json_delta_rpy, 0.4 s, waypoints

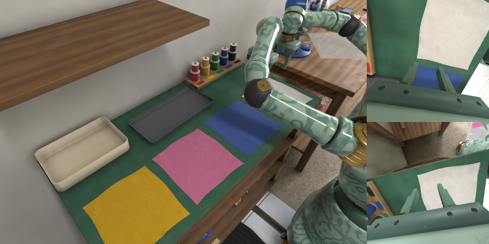R 599 -93 906, 0 -1 -100, -100 0 0, 48. L 597 92 917, 1 -1 -100, -100 1 -1, 46. Base. Camera 180 906 1480, 53 -49 -69, -68 -73 0

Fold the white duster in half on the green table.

{"right": {"position": {"x": 7.5, "y": 2.4, "z": -84.5}, "grip": 0.36}, "left": {"position": {"x": 12.5, "y": 1.7, "z": -89.8}, "rotation": {"roll": 0.0, "pitch": -0.3, "yaw": 0.0}, "grip": 0.36}, "base": {"forward": 0.0, "left": 0.1, "turn_left": 0.0}}
